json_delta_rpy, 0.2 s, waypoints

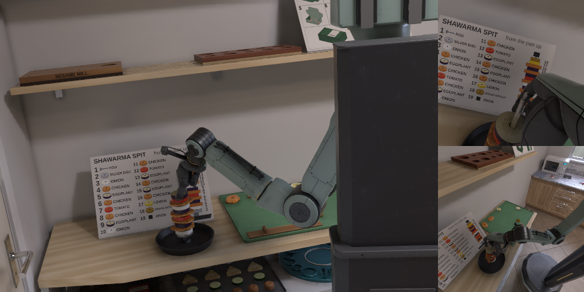R 359 567 1058, -1 36 -93, 100 10 3, 35, tips 20 20 138, 20 93 140, 8 53 76, -13 51 68. Base. Camera -1034 226 1617, 95 13 -28, 11 -99 -9

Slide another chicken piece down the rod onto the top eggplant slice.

{"arm": {"position": {"x": 0.0, "y": -0.1, "z": 0.0}, "grip": 0.34, "thumb": {"thumb_x": -0.5, "thumb_y": -3.0, "thumb_z": 3.0}, "index": {"index_x": -0.5, "index_y": 2.6, "index_z": 1.9}, "middle": {"middle_x": 0.0, "middle_y": -0.1, "middle_z": 7.3}, "ring": {"ring_x": 0.0, "ring_y": -2.1, "ring_z": 7.2}}, "base": {"forward": -0.2, "left": -0.1, "turn_left": 0.0}}
